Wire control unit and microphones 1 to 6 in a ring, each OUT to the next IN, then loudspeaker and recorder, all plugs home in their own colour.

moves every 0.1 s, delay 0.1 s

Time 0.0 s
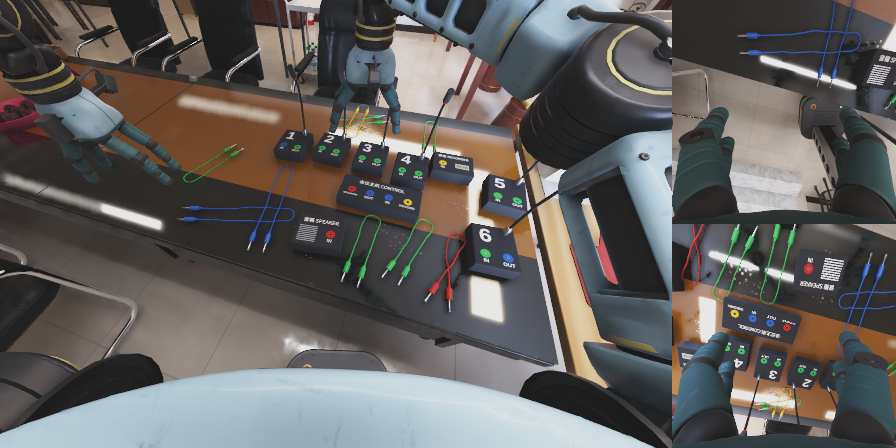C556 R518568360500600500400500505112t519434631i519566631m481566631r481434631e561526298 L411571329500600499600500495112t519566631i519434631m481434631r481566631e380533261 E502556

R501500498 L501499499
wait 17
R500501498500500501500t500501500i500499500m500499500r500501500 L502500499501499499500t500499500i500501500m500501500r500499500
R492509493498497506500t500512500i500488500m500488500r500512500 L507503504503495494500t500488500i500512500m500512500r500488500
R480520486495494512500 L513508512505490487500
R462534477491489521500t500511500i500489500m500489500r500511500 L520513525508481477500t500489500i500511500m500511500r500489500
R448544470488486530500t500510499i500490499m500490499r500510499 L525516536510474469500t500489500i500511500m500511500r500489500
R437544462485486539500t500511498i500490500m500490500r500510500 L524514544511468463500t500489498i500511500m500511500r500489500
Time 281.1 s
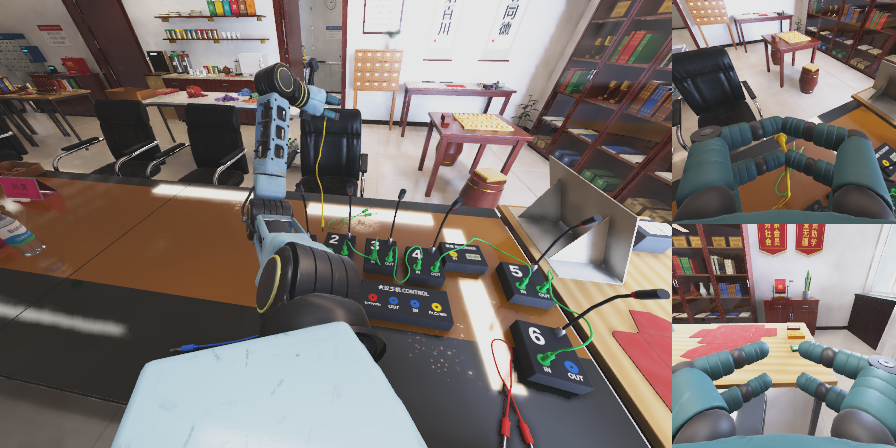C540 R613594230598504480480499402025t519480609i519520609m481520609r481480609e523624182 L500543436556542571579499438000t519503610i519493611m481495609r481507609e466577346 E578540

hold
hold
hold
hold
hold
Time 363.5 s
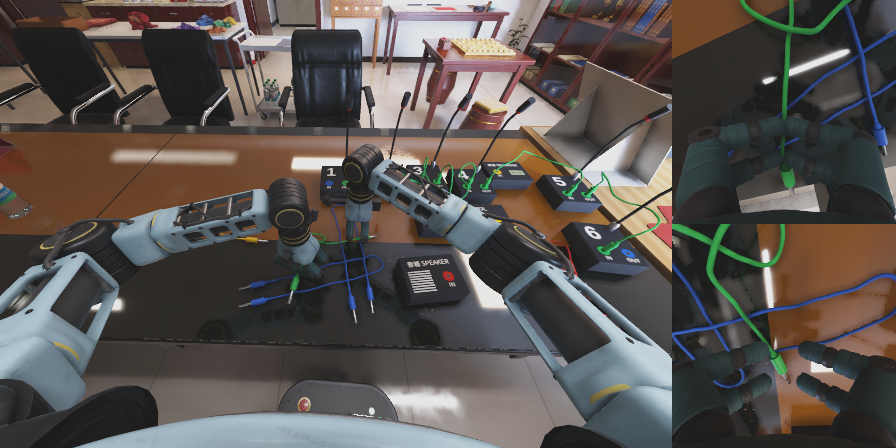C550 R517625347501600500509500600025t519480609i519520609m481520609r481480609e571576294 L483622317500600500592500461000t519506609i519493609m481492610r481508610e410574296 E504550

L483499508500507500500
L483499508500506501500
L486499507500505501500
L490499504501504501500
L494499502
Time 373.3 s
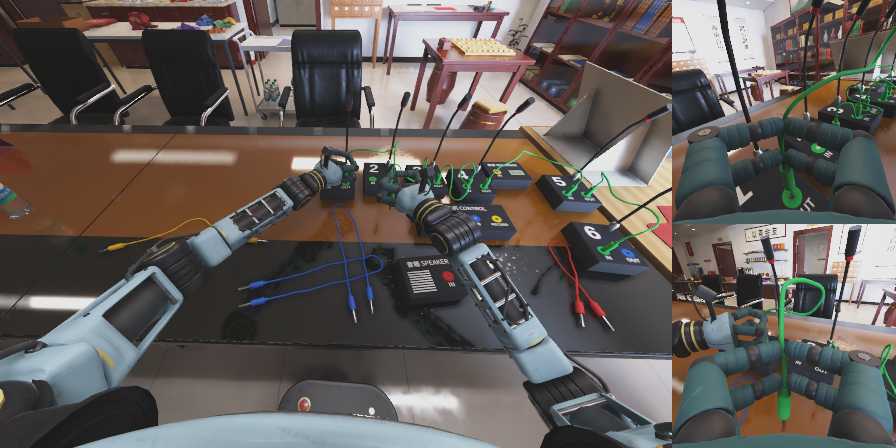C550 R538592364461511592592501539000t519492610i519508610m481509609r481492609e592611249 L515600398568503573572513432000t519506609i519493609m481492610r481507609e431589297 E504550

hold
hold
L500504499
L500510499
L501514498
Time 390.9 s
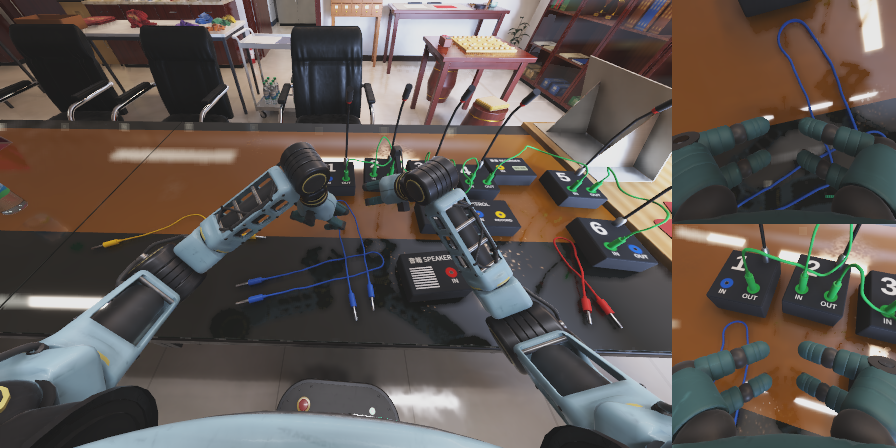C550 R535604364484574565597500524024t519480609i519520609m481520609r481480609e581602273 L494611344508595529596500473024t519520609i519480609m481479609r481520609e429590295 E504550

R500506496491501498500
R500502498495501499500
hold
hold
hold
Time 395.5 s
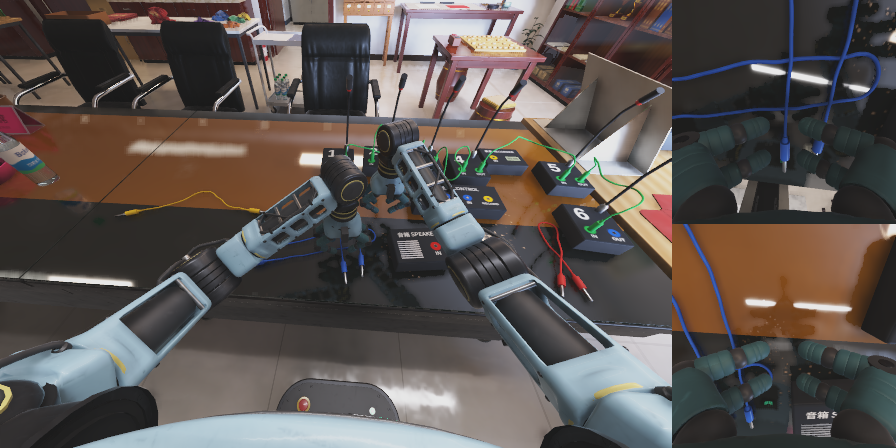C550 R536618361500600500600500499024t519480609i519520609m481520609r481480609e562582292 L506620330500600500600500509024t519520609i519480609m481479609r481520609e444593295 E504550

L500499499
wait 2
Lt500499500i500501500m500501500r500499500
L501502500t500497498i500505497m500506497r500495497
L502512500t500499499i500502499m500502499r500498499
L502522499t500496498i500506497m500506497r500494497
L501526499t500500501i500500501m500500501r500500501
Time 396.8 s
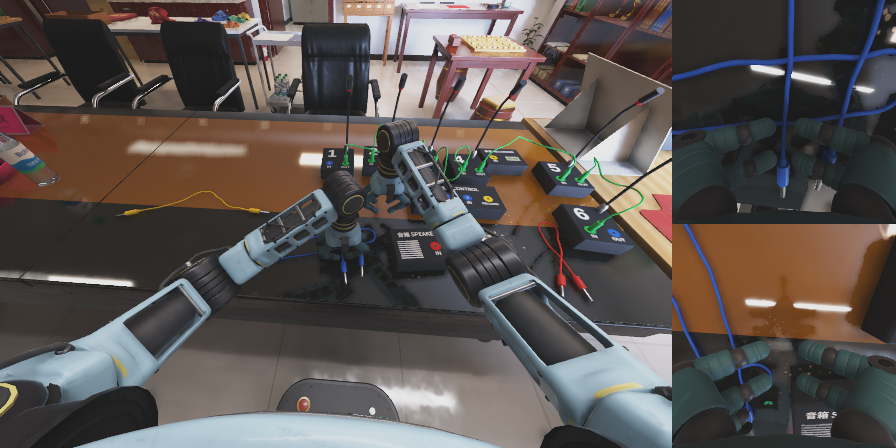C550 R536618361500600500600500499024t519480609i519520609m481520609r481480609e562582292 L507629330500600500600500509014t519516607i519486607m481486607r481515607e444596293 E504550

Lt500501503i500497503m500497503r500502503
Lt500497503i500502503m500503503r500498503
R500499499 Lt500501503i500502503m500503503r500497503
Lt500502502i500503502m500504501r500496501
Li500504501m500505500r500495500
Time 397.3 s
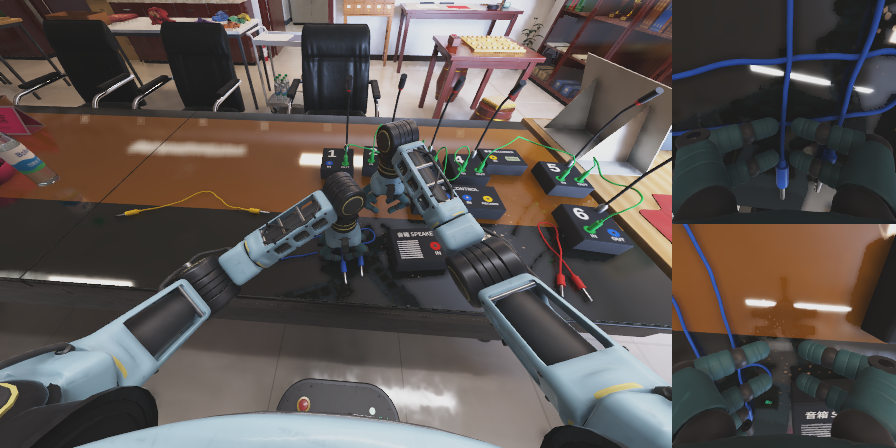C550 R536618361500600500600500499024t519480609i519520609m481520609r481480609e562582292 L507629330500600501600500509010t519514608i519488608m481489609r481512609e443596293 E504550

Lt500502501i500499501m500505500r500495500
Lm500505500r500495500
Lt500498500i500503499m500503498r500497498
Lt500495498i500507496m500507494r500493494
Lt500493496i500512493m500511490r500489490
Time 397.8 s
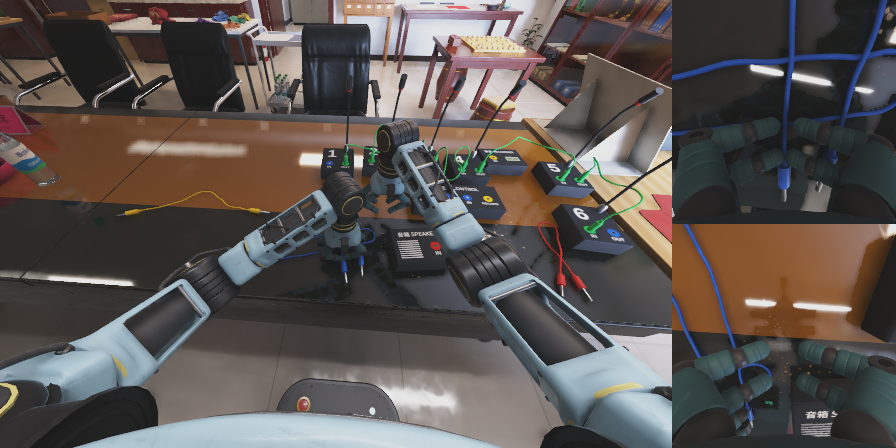C550 R536618361500600500600500499024t519480609i519520609m481520609r481480609e562582292 L507629330500600501600500509010t519515608i519489608m481492611r481509610e443596293 E504550

Lt500493496i500512492m500512490r500489490
Lt500494497r500489491
Li500505497r500489492
L500500499m500511492
Lt500496499i500505497r500489493
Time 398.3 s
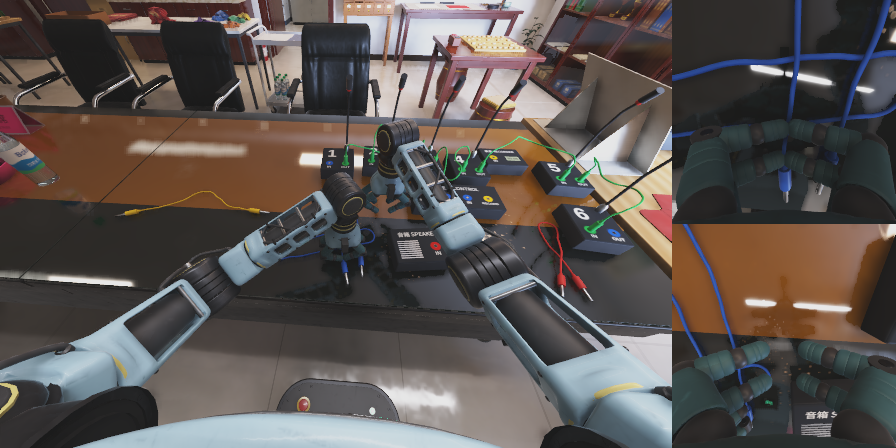C550 R536618361500600500600500499024t519480609i519520609m481520609r481480609e562582292 L507630330500600500600500509000t519510605i519497604m481494608r481507608e443596293 E504550

hold
Li500506497
Lt500496498
L499499499m500512491r500488491
L499489500500501500500
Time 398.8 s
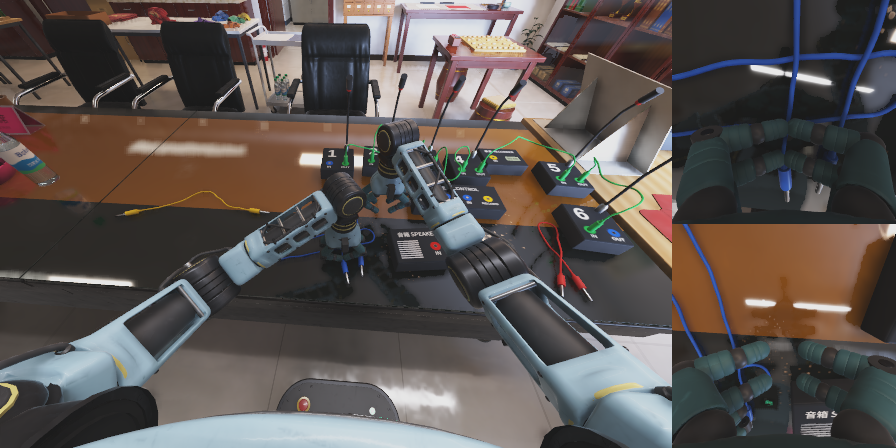C550 R536618361500600500600500499024t519480609i519520609m481520609r481480609e562582292 L507630330500600500600500509000t519509606i519497605m481494608r481507608e443596293 E504550

L496478501500503500500
L488469506500509500500t500496498i500505497m500510493r500489493
R499498497 L477468511501515500500t500498499i500502499m500507495r500492495e481479514
R494494489 L467474517500522500500t500499500i500501500m500506496r500493496e468472517
R487489478 L460482520500527500500m500507496e459467516
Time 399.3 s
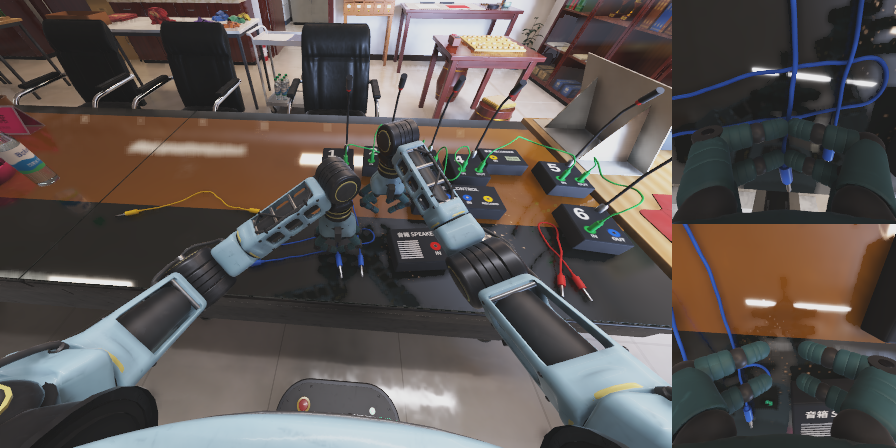C550 R536618361500600500600500499024t519480609i519520609m481520609r481480609e562583292 L503621332500600501600500499000t519509607i519496606m481494609r481507609e441593295 E504550

R478482465500500501500e517507496 L456490522500530500500t500498499i500503498m500508495r500492495e456465513
R472478454e530497499 L455494522500531500500t500497498i500504497m500509493r500491493e456465508
R469478447e535490502 L456497521500529500500i500506496m500510492r500489492e461469504
R469483444e529487502 L460498519500526500500t500496497i500506495m500512491r500488491e468476501
R473494451e521491501 L466499516500522500500t500495497i500507495m500513490r500487490
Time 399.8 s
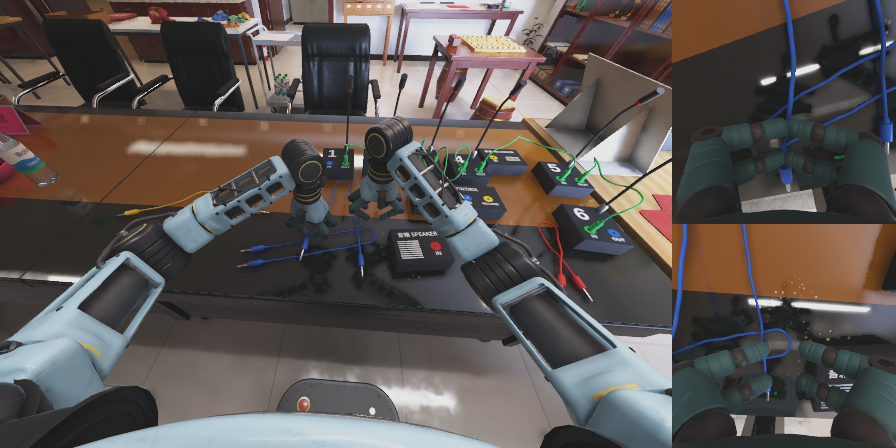C550 R526610347500600502600500499024t519480609i519520609m481520609r481480609e570584290 L486618341500600501591500460000t519509607i519497606m481494610r481507610e425580300 E504550

R479504461e514494500 L473499513500518500500
R488511475e510497499 L481500508500513500500i500508494
R494512487e507497500 L487500505500509501500i500506495m500512491r500488491
R498509494 Lt500498499i500503498m500508494r500491494
L497499501i500502499m500507495r500493495
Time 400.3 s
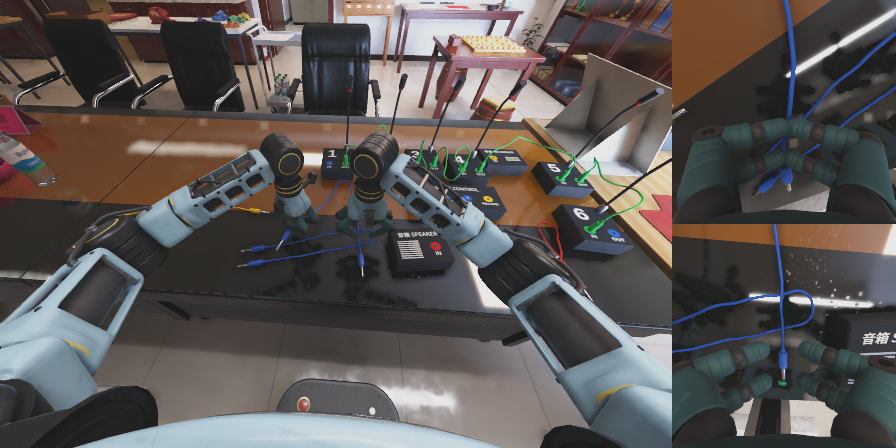C550 R519612335500600501600500499024t519480609i519520609m481520609r481480609e576582290 L477618346500600500581500441000t519509607i519497607m481494610r481507610e418576299 E504550

L499499500
Lr500492495
hold
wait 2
R500505499t500501499i500499499m500498499r500502499
R500512500500500499500t500504498i500494497m500494497r500506497e502498500
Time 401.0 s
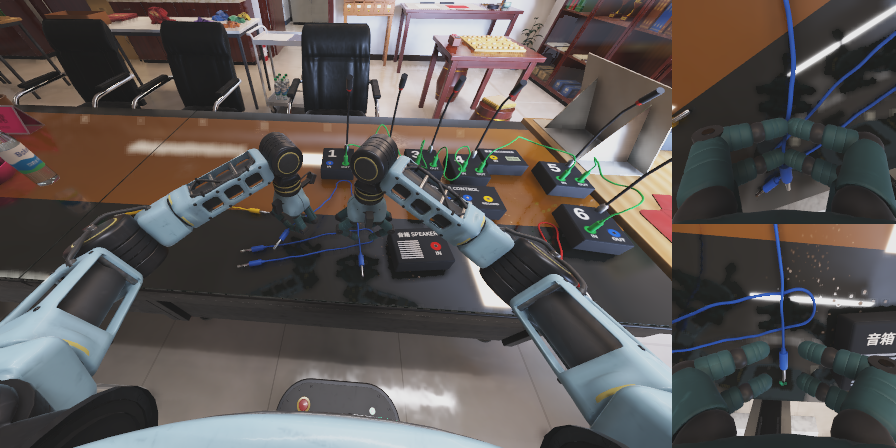C550 R519613334499600500600501499024t519480609i519520609m481520609r481480609e577582290 L476618346500600500580501440000t519509608i519496607m481494610r481507610e417576299 E504550

R500526500t500501499i500498499m500498499r500502499e504499499
R500536500t500504498i500494497m500494497r500506497e504504497
R500537499t500501500i500499500m500499500r500501500e503508495
R500532499t500504499i500495498m500495498r500505498
R500522499t500500501i500500501m500500501r500500501
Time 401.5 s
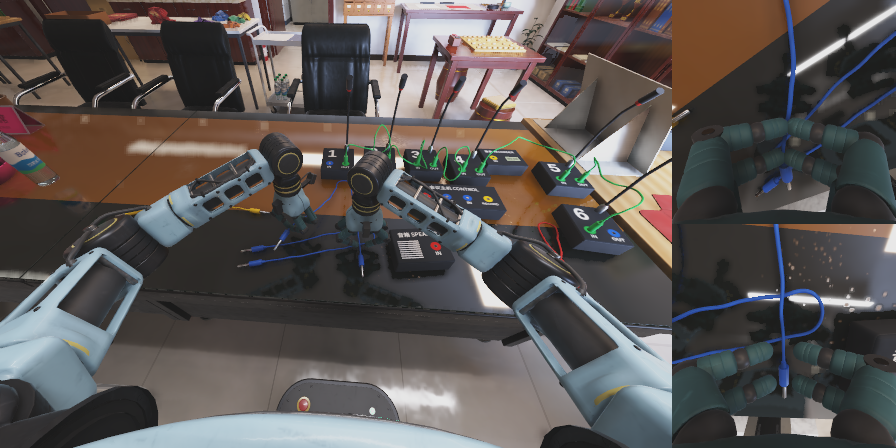C550 R519623335501600500600499499016t519484607i519515607m481515607r481485607e578583289 L476618346500600500580501440000t519509608i519496607m481494610r481507610e417576299 E504550

R500516499t500503499i500495499m500495498r500505498
R501511499t500499502i500502503m500503503r500497503
R501508499m500503502r500497502 Lm500508494
hold
hold
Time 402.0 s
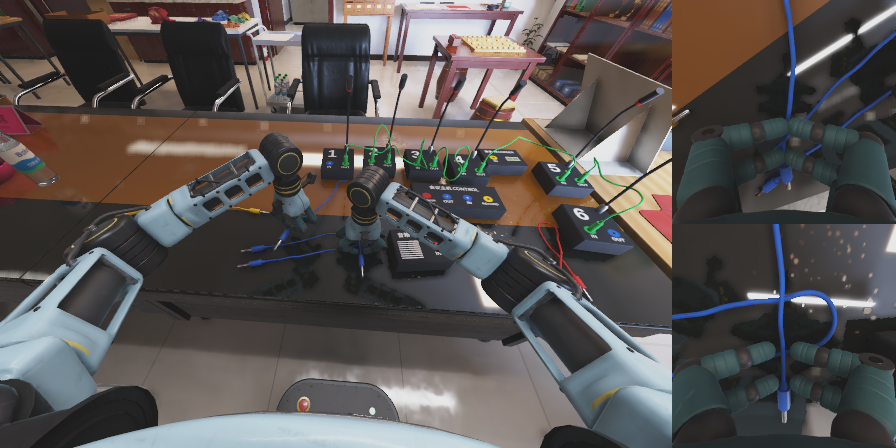C550 R519630335500600500600500499013t519485609i519514608m481514608r481486608e578585288 L476618346500600500580501440000t519509608i519496607m481494611r481507611e417576299 E504550

Ri500503502
Rt500505500i500497502m500495500r500505500
hold
Rt500505500
Rt500505500i500497501m500495500r500505500
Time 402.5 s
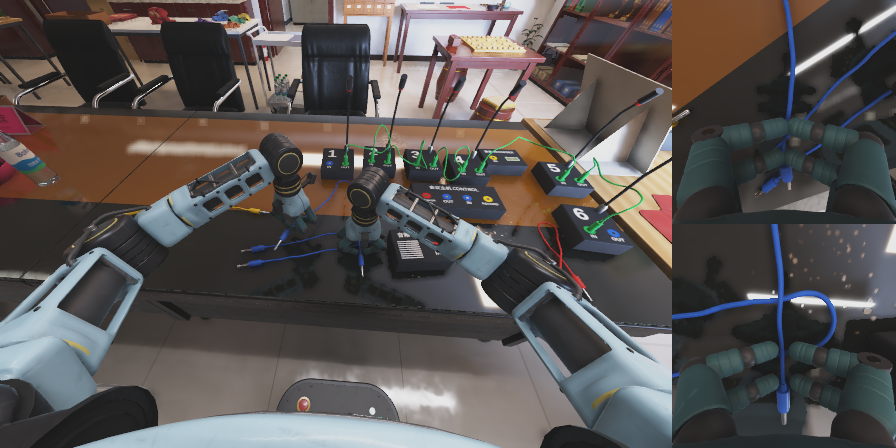C550 R519630335501600500600499499007t519488609i519511607m481512609r481488609e578585288 L476618346500600500580501440000t519509608i519496607m481494611r481507611e417576299 E504550

Rt500505500i500497501m500495500r500505500
Rt500505500i500497502
Rt500505500i500497502m500501500r500499500
Rt500505500i500502502m500501500r500499500
Rt500502499i500501501m500499499r500501499
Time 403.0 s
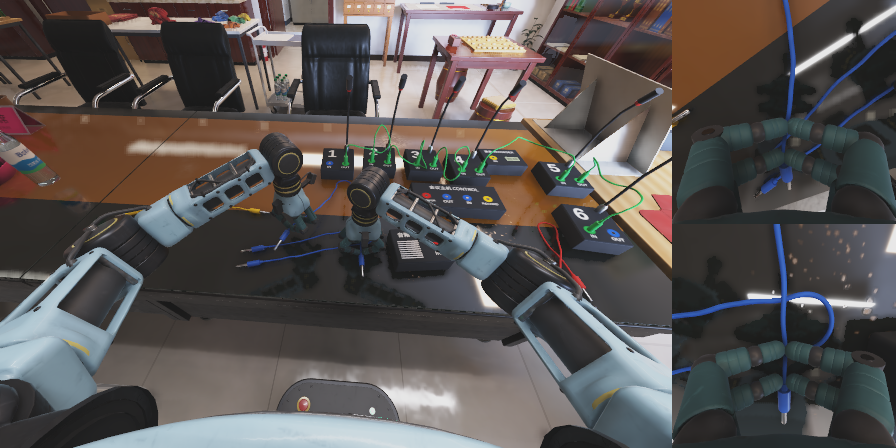C550 R519630335500600500600500499000t519494610i519509608m481510609r481490609e578585288 L476618346500600500580501440000t519509608i519496607m481494611r481507611e417576299 E504550

Rt500503497i500496498m500494497r500506497
Rt500505495i500491495m500490494r500510494
Rt500507494i500488493m500487491r500513491
Rt500507494
hold
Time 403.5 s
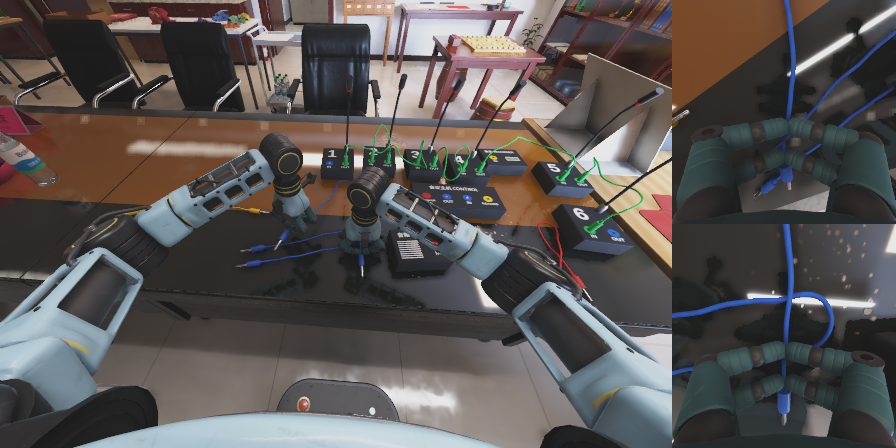C550 R519630335500600500600500499000t519495609i519508607m481508609r481492609e578585288 L476618346500600500580501440000t519509608i519496607m481494611r481507611e417576299 E504550

hold
R501488499 L500495501505499496500
R503474499503500500500 L499490502510499493500
R511460501510499500500t500506495i500492495m500490493r500510493 L498484504517498489500
R519453503518498500500t500504497i500495498m500494496r500506496 L497480505522497486500
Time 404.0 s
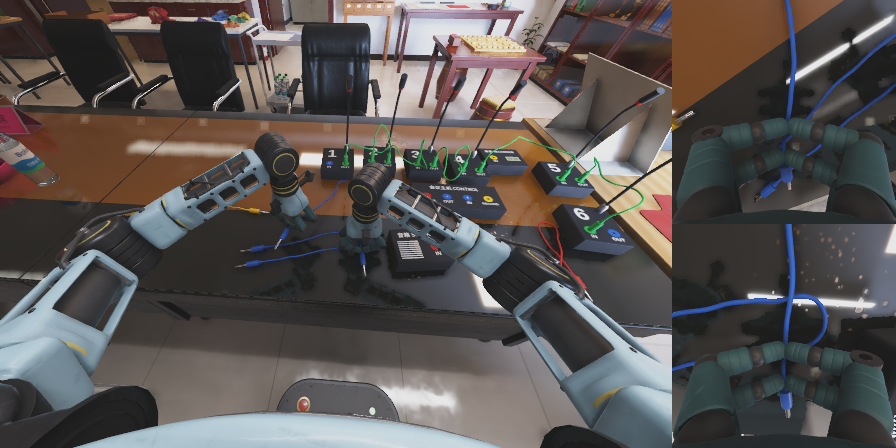C550 R520626335500600502600500499000t519495609i519507607m481508609r481493609e579585288 L476617347504600506581501441000t519509608i519496607m481494611r481507611e415576298 E504550

R529454505526498501500i500494497m500492495r500507495 L496476506526496483500
R535459506531498501500t500506496i500493496m500491494r500509494 L496473507529495482500
R539464506534498501500t500506495i500492495m500490493r500510493e553491475 L495472507531495482500i500503498m500509494r500491494
R540467505536498501500t500507494i500491493m500489491r500511491e554491468 L495471506532496482500t500497498i500504497m500510493r500490493
R541469505536498501500i500490493m500488491e554491462 L494471506533496482500t500496498i500505496m500511492r500489492
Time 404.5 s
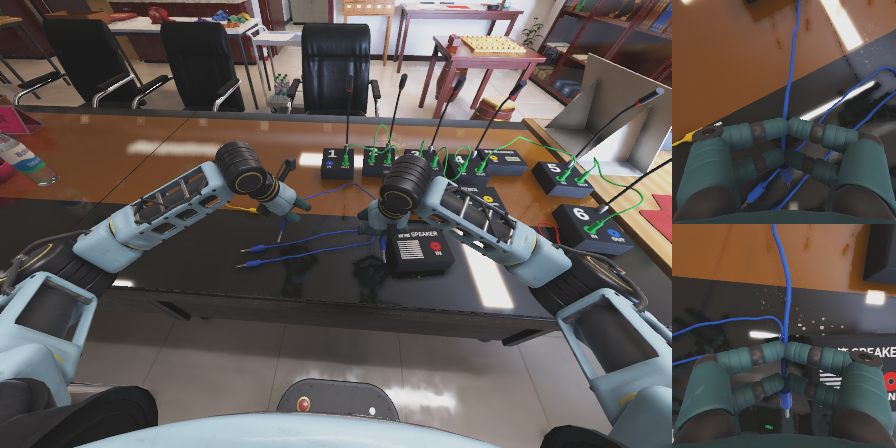C550 R532609338499592539600500502000t519495609i519507607m481508609r481492609e594581283 L475607351524587542585502447000t519509608i519497607m481494611r481507611e401577288 E504550

R540471504536497501500e551491456 L495472505532497483500t500495497i500507495m500513490r500487490
R529479502526498501500 L497479503524498487500i500508495m500514489r500486489
Lt500495496i500508494m500515488r500486488
Ri500491494m500489491 L499495500i500508494
R502499500t500505496i500494496m500492494r500508494
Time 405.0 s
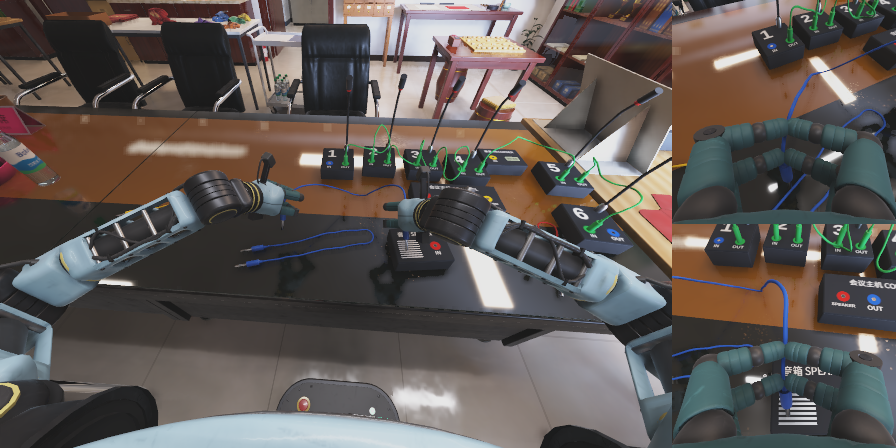C550 R543600341497572570600500504000t519495609i519507607m481508609r481492609e611578269 L474598354537563569587503451000t519508607i519497607m481494611r481507611e390577277 E504550

Rt500504497i500496498m500495496r500505496
hold
hold
Rr500506496
L500499499
R506498500503504500500 L499496500505499498500
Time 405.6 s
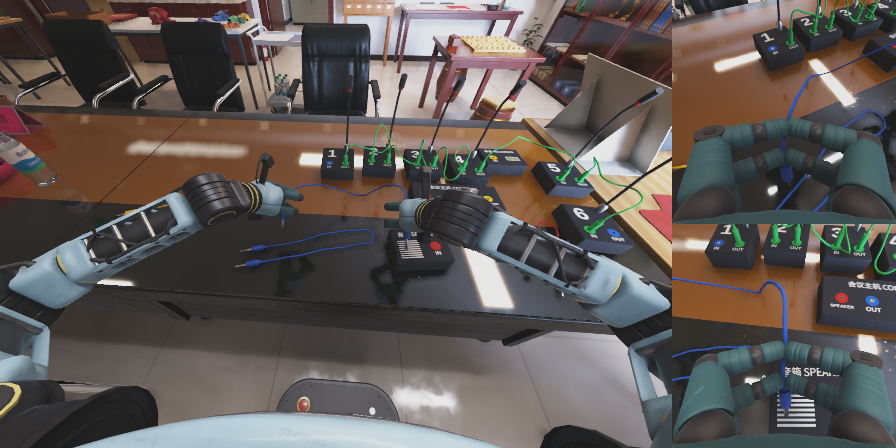C550 R544600341497571570600500504000t519495609i519507607m481508609r481492609e612578268 L474598354537562569587503451000t519508607i519497607m481494611r481507611e389576275 E504550

R513495500506509500500 L499491500510499496500
R522493501510516500500 L498486501517498494500
R529491502513521499500 L497482502523498492500
R536489503515526498500e497515493 L498479504527498490500
R541488503518527496500i500495497m500493495r500507495e494523490 L499478508530498489500
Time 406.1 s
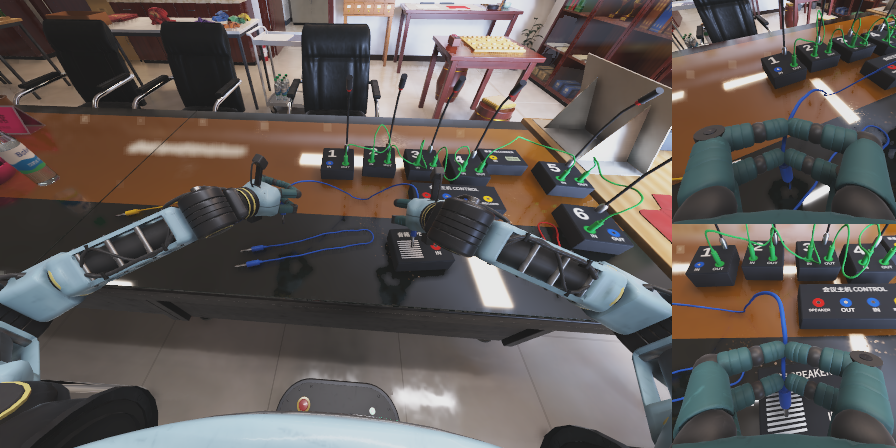C550 R551598342510564577599500487000t519495609i519507607m481508609r481492609e613578267 L473593355539546580588506454000t519508607i519497607m481494611r481507611e387577272 E504550

R548486503521525494500t500505496i500494496m500492494r500508494e497526481 L506479521529498490500m500514488
R553484504524519493500t500506495i500493495m500491493r500509493e506522469 L514483538526499492500
R556484505525507492500i500492494m500490492r500510492e521508451 L522490554519499494500
R554484505525494492500t500507494i500491494m500489492r500511492e534488437 L527497564512499497500
R545486504522484493500i500490493m500489491r500512491e538470434 L529500563
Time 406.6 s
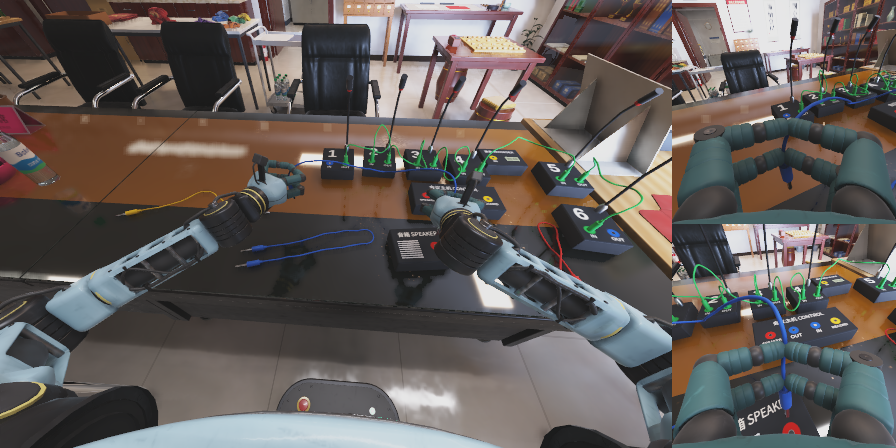C550 R571592344533538586593502463000t519495609i519507607m481508609r481492609e614586257 L477586368541512590590509458000t519508607i519497607m481494611r481507611e393587271 E504550

R534487502518479494500e534463437 L528502559
R525489501515476496500e522471441 L527502556
R520491501513475497500r500511491e510486444 L527504559
R520492501512475497500e501500448 L528505563
R520494500511478498500e494510456 L528506563
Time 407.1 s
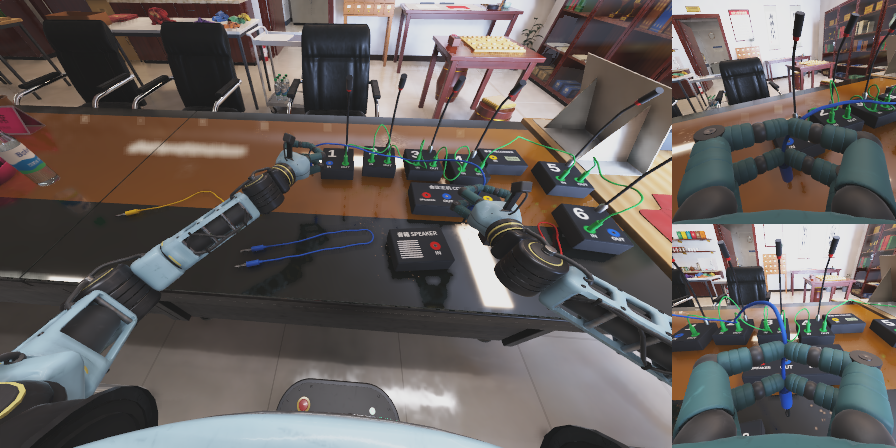C550 R583586346508515599600502491000t519495609i519507607m481508609r481493609e625576233 L488587393541508591591510459000t519508607i519497607m481494611r481507611e411592286 E504550

R520495499510482499500e491516466 L528507560
R516496498508487500500i500492495m500490493r500509493e491516477 L524506551r500486488
R511497497505491500500t500506496i500493496m500491494r500508494e492514486 L519506540
R505497498t500506495i500492495m500490493r500510493e495509493 L513504528
Rt500507494i500491494m500489492r500511492e497505497 L508502518
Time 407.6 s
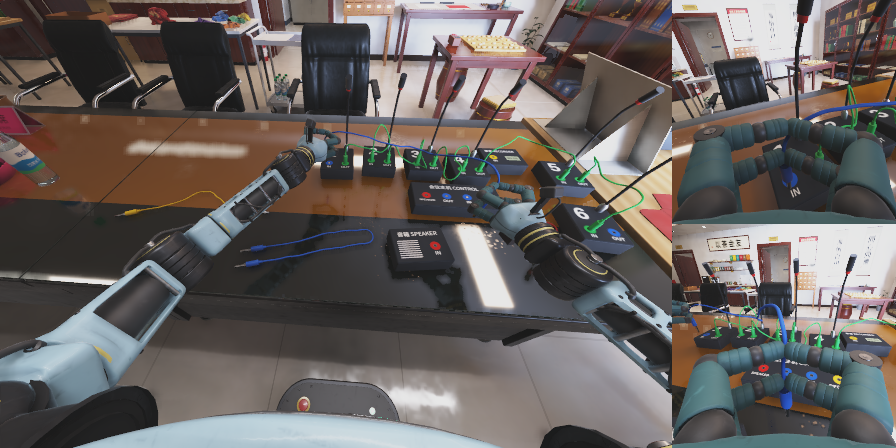C550 R589585346487505599599500513000t519495609i519507607m481508609r481493609e622580219 L498590414541508591590511459000t519508607i519497607m481495610r481506610e432586299 E504550

Rt500508494i500490493m500489491r500511491 L504501510
R499499499501500500500 L502500504
Rt500506496i500494496m500492494r500508494
Rt500504497i500496498m500495496r500505496
hold
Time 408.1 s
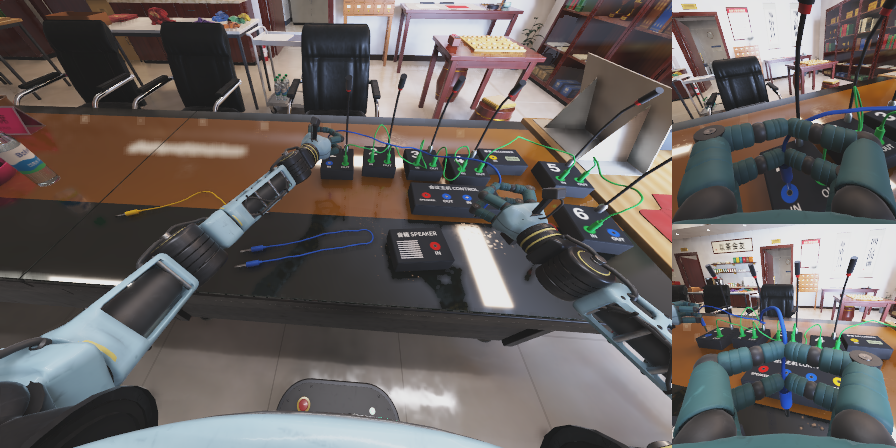C550 R589585346486504599599500514000t519495609i519507607m481508609r481493609e621582218 L500591418541508591590511459000t519508607i519497607m481495610r481506610e439584301 E504550

hold
Rm500494496
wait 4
R498498499 L498499499
hold
hold
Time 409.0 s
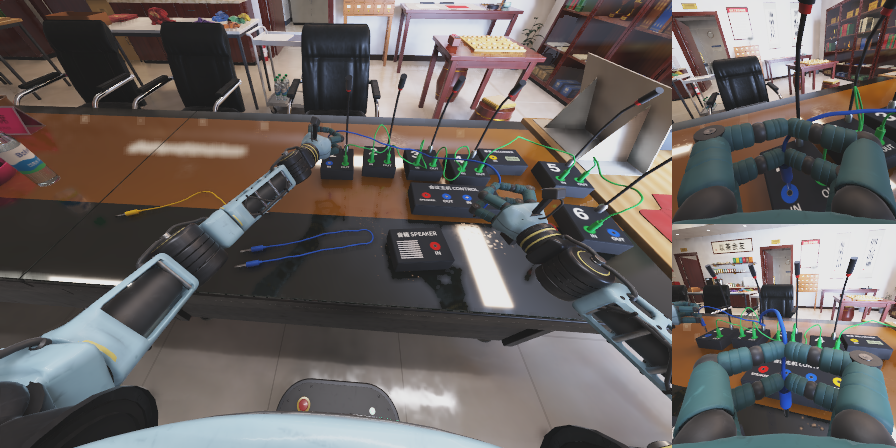C550 R589585346486503599599500514000t519495609i519507608m481508609r481492609e621582218 L500591418540508591591511459000t519508607i519497607m481495610r481506610e439584301 E504550

hold
hold
L499501499498500500500
L499504499496500501500
L499506500496500502500
L500507500
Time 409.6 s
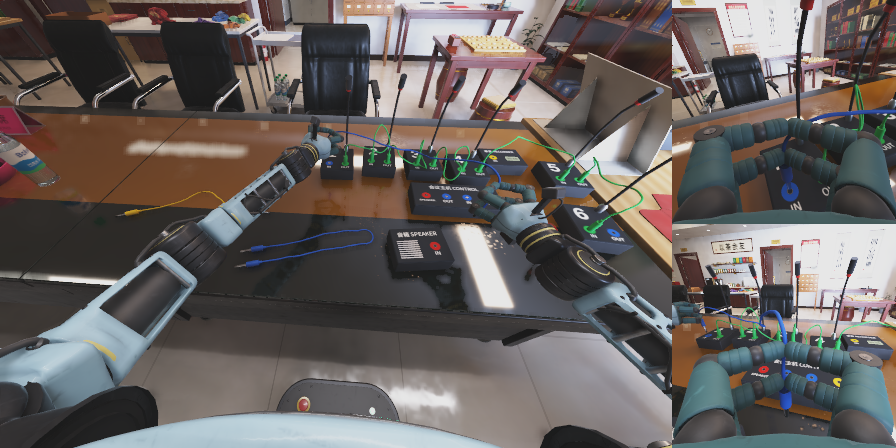C550 R589585346486503599599500514000t519495609i519507608m481508609r481492609e621582219 L499592418540511591590510459000t519508607i519497607m481495610r481506610e439583301 E504550

L500506501
L501506501499500500500
L500505502
L499505501
L499505500
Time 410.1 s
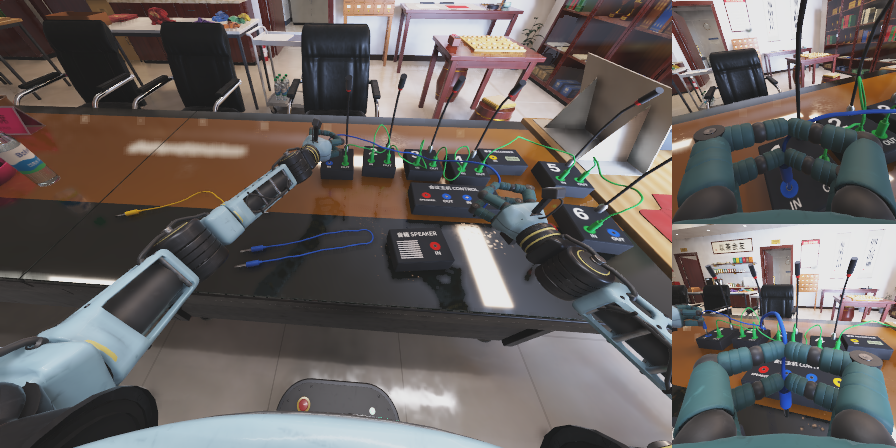C550 R589585346486503599599500514000t519495609i519507608m481508609r481492609e621582219 L500594419540513591590510458000t519508607i519497607m481495610r481506610e440582302 E504550

L499506499
hold
hold
hold
hold
L499504499
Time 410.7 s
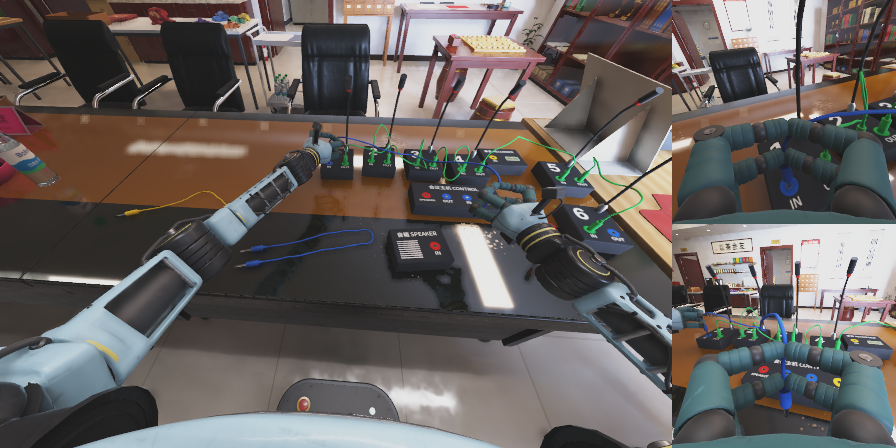C550 R589585346486503599599500514000t519495609i519507608m481508609r481492609e621582219 L500596419540513591590510458000t519508607i519497607m481495610r481506610e441582302 E504550

L499510499
L499514500
L499517500
L499518500
L499518500
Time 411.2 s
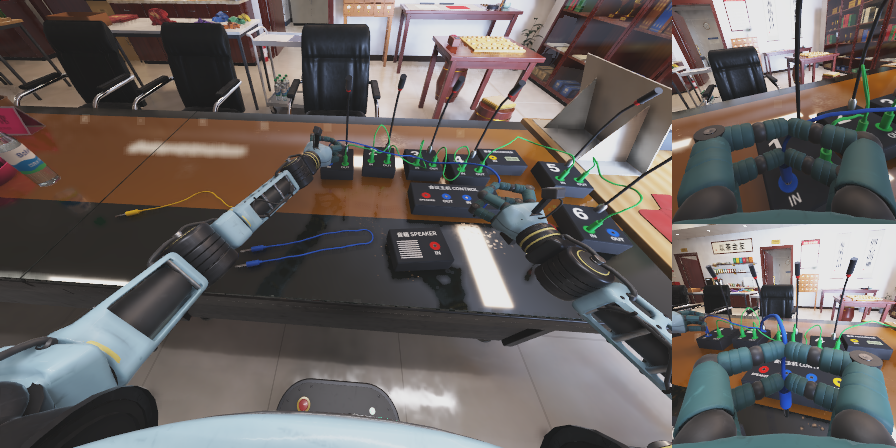C550 R589585346486503599599500514000t519495609i519507608m481508609r481492609e621582219 L500600420540513591590510458000t519508607i519497607m481495610r481506610e444583302 E504550

L499518499
L498516499
hold
hold
Lt500497498i500505496m500511491r500489491
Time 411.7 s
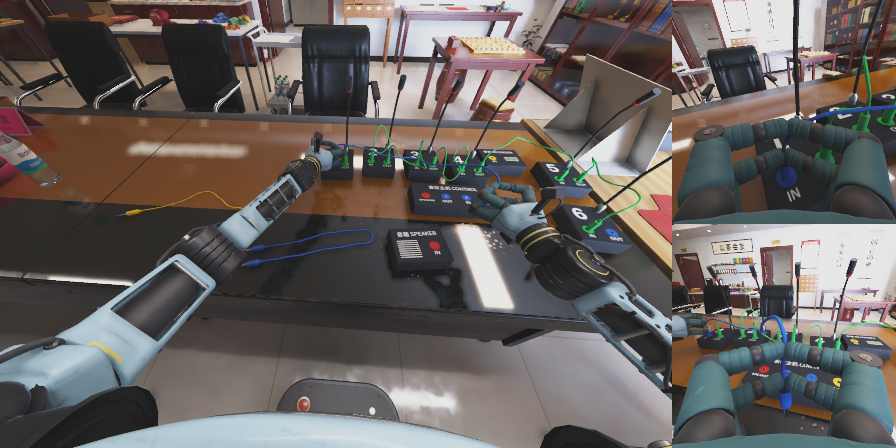C550 R589584346486503599599500514000t519495609i519507608m481508609r481492609e621582220 L501603420541512591590511458000t519508607i519497607m481495610r481506610e448584302 E504550

Lt500499499i500502498m500508494r500492494
Lt500499500i500501500m500507496r500493496
Lt500499500
R499500501 Lr500493495
L498510501m500508495
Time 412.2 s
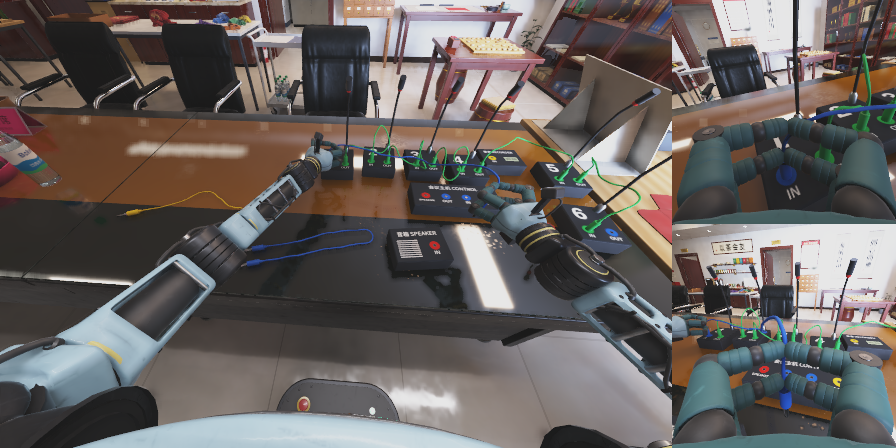C550 R589584346486503599599500514000t519495609i519507608m481508609r481492609e621582220 L501603420540513591590511458000t519509608i519496608m481493611r481507611e448584302 E504550

L498511501
L498512501
L498510501
L498503501
L498497501
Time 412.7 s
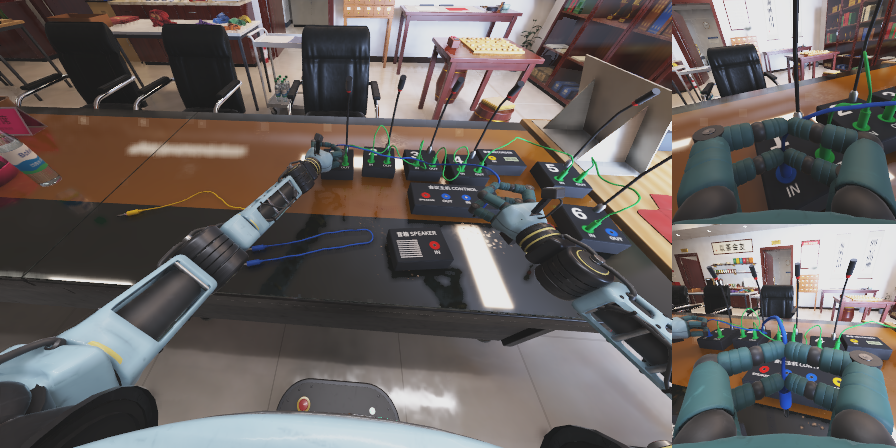C550 R589584346486503599599500514000t519495609i519507608m481508609r481492609e622582220 L501604420540513591590511458000t519509608i519496608m481493610r481507611e448585302 E504550

L498496501t500501500i500498500m500503497r500498497
Lt500507501i500490501m500494499r500507498
Lt500510500i500484501m500487499r500512498
Lt500509500m500486500r500513499
L499497498
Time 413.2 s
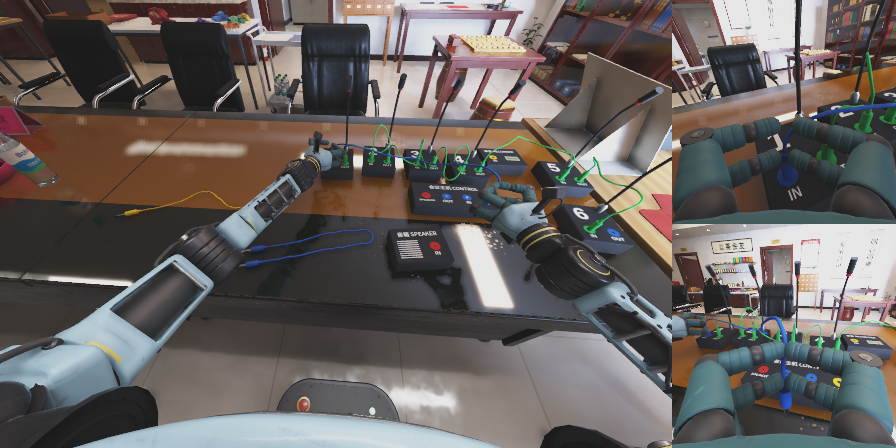C550 R589585346486504599599500514000t519495609i519507608m481508609r481492609e621582219 L500603420540513591590510459014t519516609i519486609m481487609r481514609e446584300 E504550

Lm500495500r500504500
Lm500499500
hold
hold
hold
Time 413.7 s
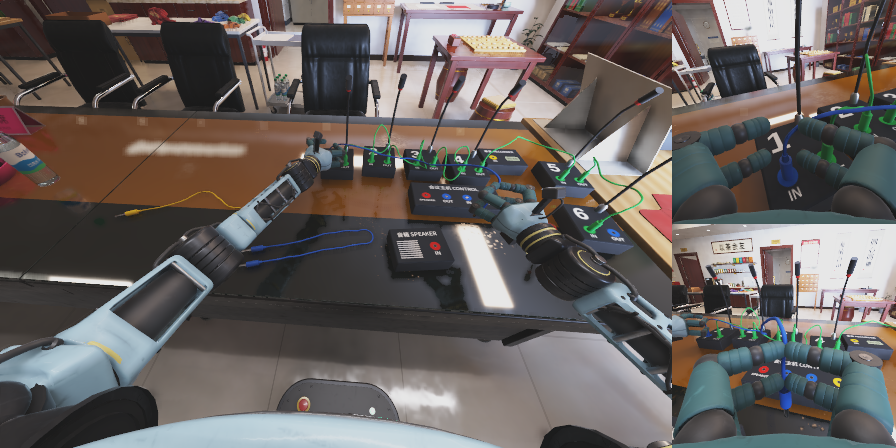C550 R589585346486503599599500514000t519495609i519507608m481508609r481492609e621582218 L500603420540513591590510459023t519520609i519480609m481480609r481520609e446585300 E504550

hold
hold
hold
R499501509 L494496487
R499503520 L489493474e460517489
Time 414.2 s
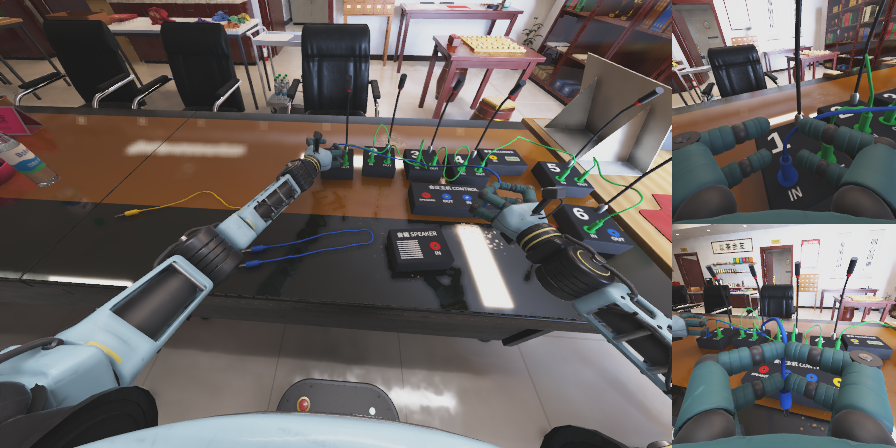C550 R589585346486503599599500514000t519495609i519507608m481508609r481492609e621582218 L500603419540513591590510459023t519520609i519480609m481480609r481520609e446585300 E504550

R498505534e497513536 L481492457e441524479
R497507543r500506496e493518544 L476491443501500500500e433524471
R496509549t500505496i500494497m500493495r500507495e488521548 L472491432
R495510549499499500500i500493496m500491494r500508494e485520548 L469490425
R495509543t500506495i500492495m500490493r500510493e485515543 L467489421
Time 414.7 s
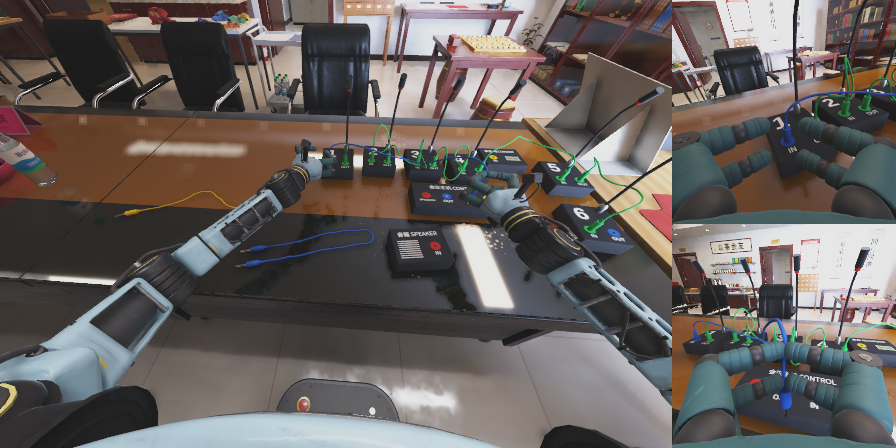C550 R589587361486503599599500514000t519495609i519507608m481508609r481493609e620587231 L492600401539513591591511459023t519520609i519480609m481480609r481520609e425593292 E504550

R494508535t500507494i500491494m500489492r500511492e487511535 L466489420
R495507525t500508493i500490493m500488491r500512491e490506526 L466488420500501500500
R496505516e493504518 L466487422499502499500
R498503509e496502511 L468484427498502498500e450483447
Rt500507494i500492494m500490492r500510492e498501506 L472482434497503497500e458483448
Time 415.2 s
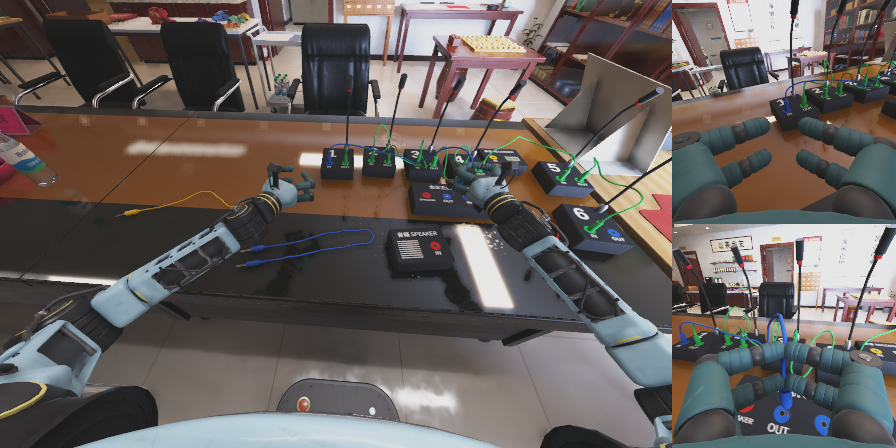C550 R588591373485504599599500515000t519495609i519507607m481507609r481493609e615591244 L478595371540513591590510459023t519520609i519480609m481480609r481520609e400594273 E504550

Rt500505496i500495497m500494495r500507495 L478480447496504496500e467481457
Rt500504497i500496498m500495496r500505496 L484479460495505495500
L490482474495504495500
L494486484496504496500e487483490
Le494492495
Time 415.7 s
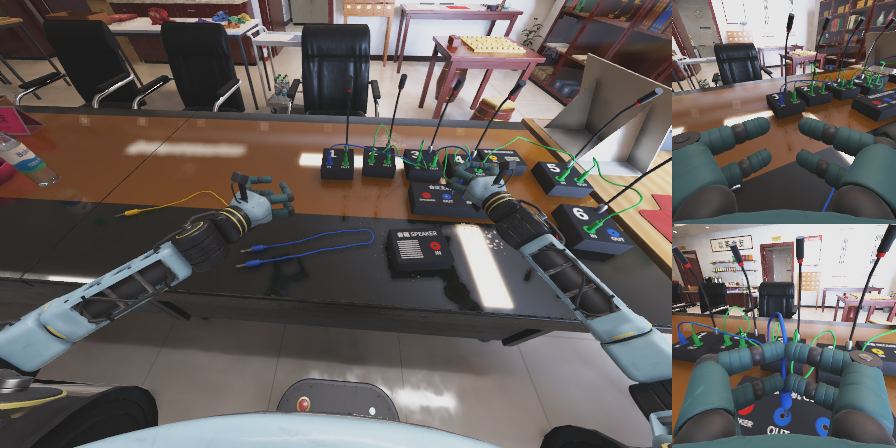C550 R588591374485504599599500515000t519495609i519507608m481508609r481493609e615592245 L470588353545516588589502454023t519520609i519480609m481480609r481520609e386586258 E504550

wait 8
R500500499
hold
hold
hold
R497501501497500500500
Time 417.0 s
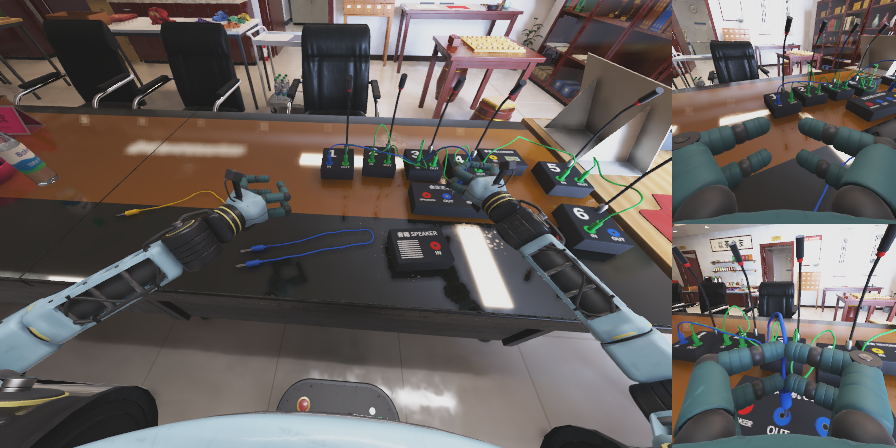C550 R588591374485504599599500515000t519495609i519507608m481508609r481493609e615592245 L470587352547517586588500452023t519520609i519480609m481480609r481520609e384583256 E504550

R495503504494500501500
R495505504
R497506504
R498507503
R499506503499500500500
